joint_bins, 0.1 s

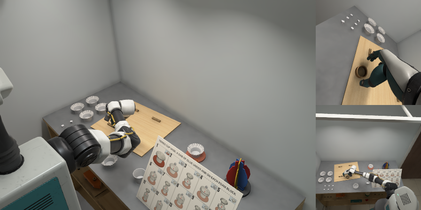R joints 23 44 54 52 -50 -21, 480 -609 58, 0 0 -100, 99 -14 0, 76, tips 15 3 125, 23 92 126, 6 95 126, -10 40 66, -21 39 60. Torso joints 431. Base. Camera -645 69 1117, 62 -53 -58, -68 -73 -6

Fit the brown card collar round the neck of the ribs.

128 127 127 128 129 127 190 128 128 128 128 127 128 128 127 128 128 128 128 128 128 128 128 128 128 128
